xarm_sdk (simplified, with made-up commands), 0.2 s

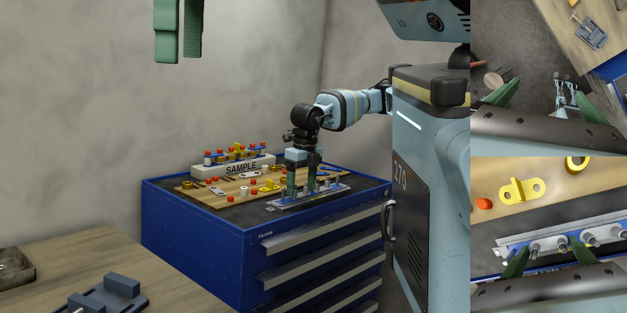R 259 -417 998, 0 0 -100, -67 -74 0, 78. L 440 362 1399, 0 0 -100, 0 -100 0, 110. Base. Camera 331 850 1418, 9 -96 -26, -99 -11 6
right.set_servo_cartesian([258.6, -417.1, 997.8, 179.9, 0.2, -42.1])
right.set_gripper_position(604)
left.set_servo_cartesian([439.8, 361.7, 1398.8, -180.0, 0.1, 0.0])
left.set_gripper_position(850)
base.move(0.0, 0.0, 0.0)

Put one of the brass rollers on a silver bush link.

right.set_servo_cartesian([258.6, -417.1, 999.8, 180.0, 0.3, -42.1])
